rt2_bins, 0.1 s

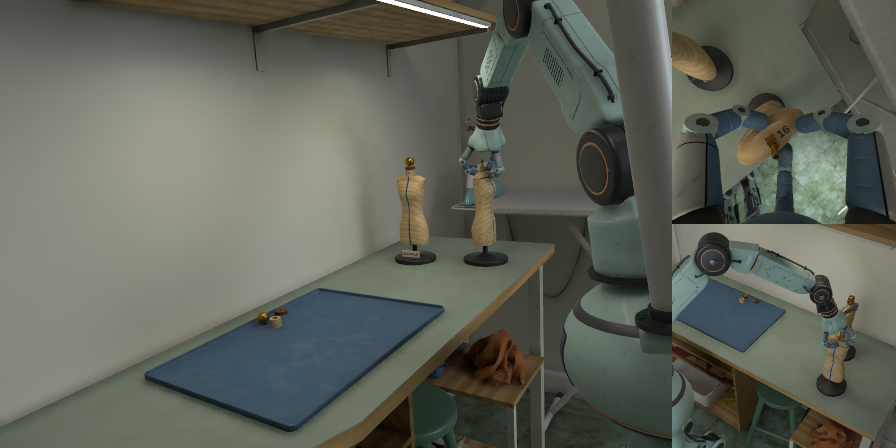R 390 -536 247, 21 -36 -91, -90 -43 -4, 33, tips 0 -27 133, 19 11 131, -21 13 130. Base. Camera -126 884 419, 58 -79 -19, -81 -58 -9

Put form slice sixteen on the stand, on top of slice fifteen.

0 128 128 128 128 128 128 195 128 127 128 128 128 128 127 129 128 128 128 128
